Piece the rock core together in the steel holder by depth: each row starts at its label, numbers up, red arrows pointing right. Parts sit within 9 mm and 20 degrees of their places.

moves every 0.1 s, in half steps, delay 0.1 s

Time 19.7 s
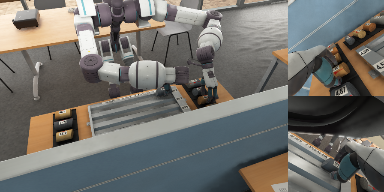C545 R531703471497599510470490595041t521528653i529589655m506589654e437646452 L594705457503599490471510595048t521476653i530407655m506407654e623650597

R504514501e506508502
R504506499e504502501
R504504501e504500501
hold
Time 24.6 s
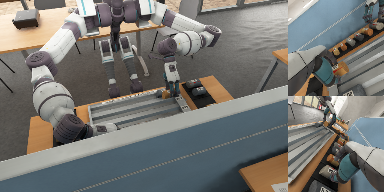C545 R464693373510599504594489532050t522523653i530593655m506593655e374640450 L539690454503599490469510594040t521472653i529411655m506411654e614661561

R497516497500502500500 L497516501
R494534494500504500500 L497532503500498500500
R494546494 L497546501
R497544497 L500550500
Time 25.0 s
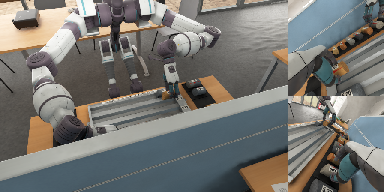C545 R463698372510599503595489530050t522523653i530593655m506593655e375643451 L538695454503599490468510594040t521472653i529411655m506411654e613664561

R499534502e502510501 L502548501
R501520503 L503538503
R500508500 L505522504
R500508500 L505514504
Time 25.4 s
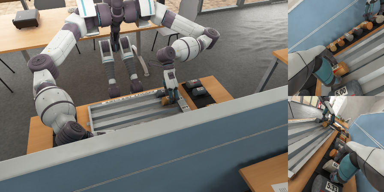C545 R463704372510599503595489530050t522523653i530593655m506593655e375644451 L539705454503599490468510594040t521472653i529411655m506411654e613667564

L504506501
L502504501
L502504501
hold
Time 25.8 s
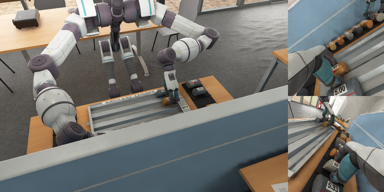C545 R463705372510599503595489530050t522523653i530593655m506593655e375645451 L539706454503599490468511594040t521471653i529411655m506411654e613667565

hold
R500504500t500502500i500497500m500498500 Lt501478494i500515496m500508498
R500508500t500505500i500494500m500495500 L502502501t500492498i500505499m500503499
Ri500494500m500495500 L502500501t500501500i500499500m500499500
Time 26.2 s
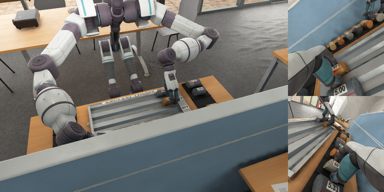C545 R463705372510599503595489530046t522525653i530591655m506591655e375645451 L539706454503599490468511594041t521472653i530411655m506410654e613667565

Rt499505500i500499500m501500500
R500502500t500505499i500495499m500498499 Li500499500m500499500
Rt501517496i500488497m500495498 L500498500t500501500i500499500m500499500
Rt502527493i500480495m500490497 L500490500t500502500i500497500m500497500
R500500500t502530492i500479495m500489497 L500480500
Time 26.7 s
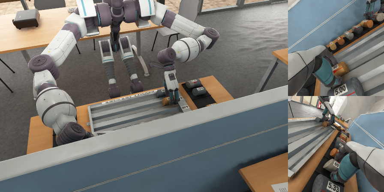C545 R463705372510599503595489530042t522527653i530589655m506590654e375645451 L540705455503599490468510594045t521474653i530409655m506408654e613667565

R500490500i500479495 L500464500t500502500i500499500
R500476500t502530492 L499452497500502500500t500502500m500501500e504474489
R500452500 L497446482500514500500t500501500
R501434504t503530491 L498450461500532500500
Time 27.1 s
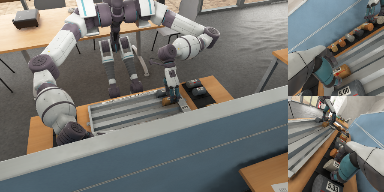C545 R463703372510599504595489530041t521527653i530588655m506589654e375643451 L539697454503599490469511595049t521476653i530407655m506407654e614663563

R512426521500490500500e494466500 L496466434500554500500
R524430543500478500500e502466494 L496480410500570500500
R540454570500464500500e505478497 L498490403499574502500
R551478590500454500500e514492496 L497492405497572501500e488476454
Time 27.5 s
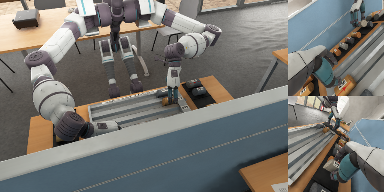C545 R466688378510599504591489540041t521528653i530588655m506589654e374637450 L538691439500600491510509599049t521477653i530407655m506407654e613658557

R554492598502450501500e523500495 L497496411497568503500e479480441
R553492595502452501500e527500494 L499496413497564503500
R551496595502454501500e532506492 L498500415499564502500
R553494595502452501500e536502493 L497502413499564502500
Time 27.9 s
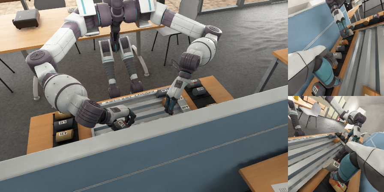C545 R477687399508600506572490569041t521528653i530588655m506589654e378637449 L538690420495600492556510582049t521477653i530407655m506407654e607655542

R553498597502450501500e543502491 L495504412497564501500
R557498603502448501500e549502491 L496506417498562499500
R562498613502446501500e560506490 L496508423498558499500
R565498618502442501500e568504491 L495512439498546499500
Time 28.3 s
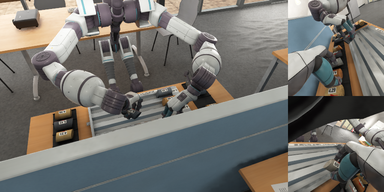C545 R488686420505600508543490590041t521528653i530588655m506589654e388638448 L537691403490599496587511548049t521477653i530407655m506407654e590656519

R564500620502442501500e576502491 L497516459499532497500
R566504620502442501500e580504494 L500512481499516496500
R567502618502442501500t504530492i499479494e592504496 L500502494
R560506608501448503500e589506499 L502500501501500498500
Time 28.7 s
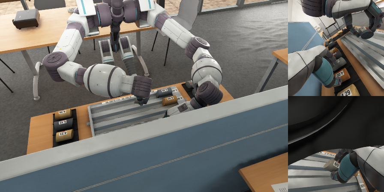C545 R501687445501600510502490600041t521528653i530588655m506589654e404639446 L536694395490599497595511529049t521477653i530407655m506407654e581654510

R552506593502456501500e579504503
R536510569502466501500e559506505 L500500500
R524512548502476501500e541508505
R513508525502488501500
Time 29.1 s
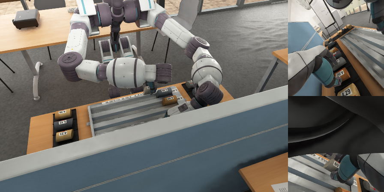C545 R511689463497599510472490596041t522528653i530588655m505589654e417640447 L536694395490599497595510529049t521477653i530407655m506407654e580654510

R506502508
hold
hold
R499514504 L498518499
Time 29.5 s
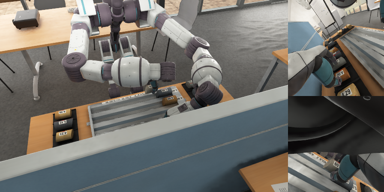C545 R512690465496599510469489594041t522528653i530588655m505589654e418640447 L536694395490599497595510529049t521477653i530407655m506407654e581654510

R498530506 L496534499500502500500
R499544504 L496546499
R500548500e497522503 L499542497
R502546501e501518503 L502536501
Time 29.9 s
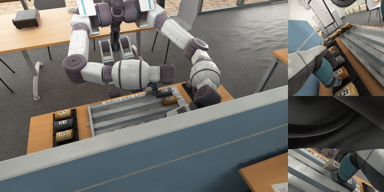C545 R511697465496599510469489594041t522528653i530588655m505589654e418645448 L536701395490599498595510528049t521477653i530407655m506407654e579658510

R504538501e501514503 L502522501
R506524502 L500510500
R506514502 L498504499
R504508501
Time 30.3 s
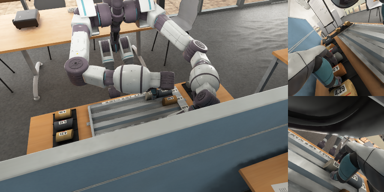C545 R512705466496599510469489594041t522528653i530588655m505589654e419648448 L536705395490599498595510528049t521477653i530407655m506407654e578660510

R502504501
R502502501
hold
hold
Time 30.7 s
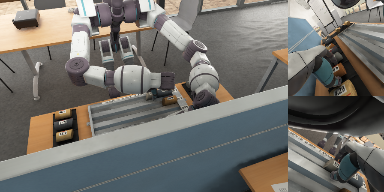C545 R513705466496599510469489595041t523528653i530588655m505589654e420648449 L536705395490599498595510528049t521477653i530407655m506407654e578660510

R500502500t502523494i499484496m501493498 L500504500t500499500i500502500m500501500
Rt500508499i500495499m500497500 L500508500t500495500i500506500m500505500
Rt500499500i500501500m500501500
R500500500 Li500502500m500501500
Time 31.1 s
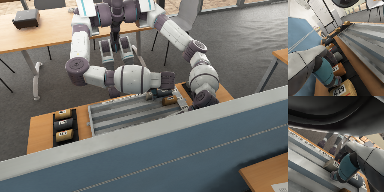C545 R513705466496599510469490595043t523527653i530590655m506590655e419648448 L535706395490599497595510528044t521475653i530410655m506410654e578660510

Rt500499500i500501500 Lt501495499i500504499m500501499
R500500500m500501500 Lt502483496i500511497m500505498
R500492500t500498500i500503500m500503500 Lt502473493i500519495m500509497
R500480500t500497500m500503500 L500500500t503471492i500520495m500510497
R500462500m500502500 L500490500i499521495m500510498
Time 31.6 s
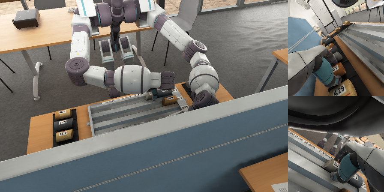C545 R513704466496599510469489595048t523524653i530592655m506592654e419647448 L536706395490599497595510528041t521472653i530411654m506411654e578660510

R499452497500504500500m500499500e493472496 L500476500t503471493
R485448480500514500500t499500500m500499500e473468493 L500452500
R467452460500528500500i500499500e444476492 L501434504498502499500t502471492i500520495
R443468431501548498500t499501500e403486494 L502426513500514500500
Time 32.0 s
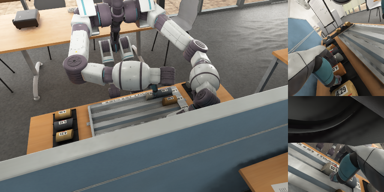C545 R511694463497599510476489597050t522522653i530593655m506592654e413642447 L536700395490599497595510528041t521473653i529412655m505411654e580657510

R425486408501564498500e376496500 L506430527500530500500
R416494397501572498500e365500507 L510452545500550500500
R415496399500574500500e372500513 L516478562501568498500
R419496400500574500500e376500520 L519492569503576499500
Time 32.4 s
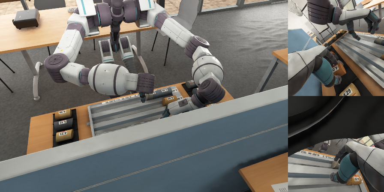C545 R496691444502599510522490597049t522523653i530592655m506592654e387641448 L537688402490599499599510501041t521472653i530412655m505411654e579651507

R420494398499572497500e383494525 L519492569503578499500
R417496399499572497500e388492529 L517498571503578499500e490472486
R417496399498572499500e396492534 L515498570503578499500e502450492
R423496406498568499500e409494533 L516500568503572499500e511436497
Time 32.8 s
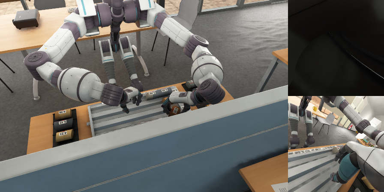C545 R479690422507599508569489572049t522523653i530592655m506592654e364639454 L541687417491600504585510448041t521472653i530412655m505411654e578645506

R429498414498564499500e422492533 L513502563504568499500e512424502
R429500414498566499500e426492533 L515506557504562499500e510416503
R425500406498570499500e430488534 L514506553503558499500e509418505
R421500401498572499500e434486533 L510510545503548499500e504440506
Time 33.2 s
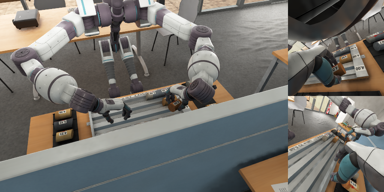C545 R464690403509599504595490530049t522523653i530592655m506592654e348637460 L545688430494600508551510415041t521472653i530412655m505411654e582629507

R419500400496572499500e441486531 L508514534503534499500e503464505
R419502400496572499500e451484528 L506512519503520499500
R421504401498574499500e461480523
R422502399497574501500
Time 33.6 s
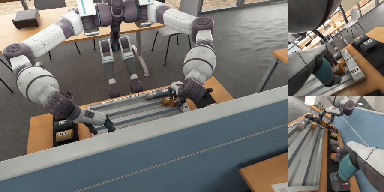C545 R447690381510599499597490478049t522523653i530592655m506592654e338634466 L546690436497599510531510406041t521472653i530412655m505411654e582624508

R423504399496574501500 L500500500
R422504399496574501500
R421506401496574501500e501476498
R430504406495568503500e511476493
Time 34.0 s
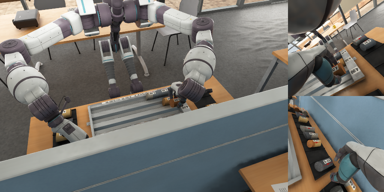C545 R430691359508599495571490431049t522523653i530592655m506592654e336630467 L546690436497599510531510406041t521472653i530412655m505411654e582624508

R441506418497558503500e521480486
R455508437497546503500
R468510456497534503500
R483508475497520503500
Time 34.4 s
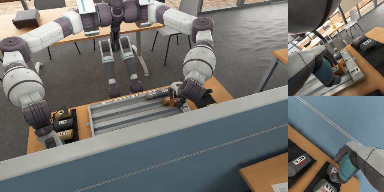C545 R418692343505600492540490409049t522523653i530592655m506592654e340628465 L546691436497599510531511406041t521472653i530412655m505411654e582624508

R493504489
hold
hold
hold
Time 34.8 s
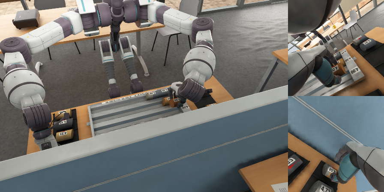C545 R416693341504599491534490407049t522523653i530592655m506592654e341628464 L546690436497599510531511406041t521472653i530412655m505411654e582624508

hold
R498520499 L500512500e497494497
R496540499 L500526500e495490496
R497552501 L500540500e495500496
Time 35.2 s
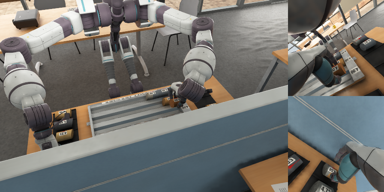C545 R416695341503599490534490407049t522523653i530592655m506592654e341629464 L546692437497599510531510406041t521472653i530412655m505411654e582623507

R500548500 L501546498e495512496
R500534500 L502546501e497520497
R502522501 L504538501e499520497
R501512503 L505526504e502514501
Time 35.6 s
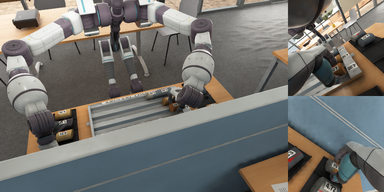C545 R416704341503599491534490407049t522523653i530592655m506592654e342632464 L547702436497599510531511406041t521472653i530412655m505411654e581627506

R500504500 L506512502e502508501
L504506501e501500503
L502504501
L502502501m501510497
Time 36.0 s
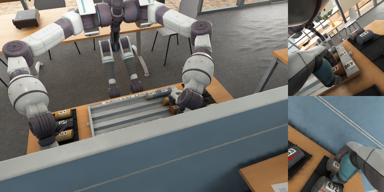C545 R416705341503599490534490407049t522523653i530592655m506592654e342632464 L548705437497599510531510406041t521472653i530412655m505411654e581628507

hold
hold
R500502500t500502500i500497500m500498500 Lt502478495i500515497m500508498
R500504500t500505500i500494500m500495500 L500500500t501492499i500505499m500503499
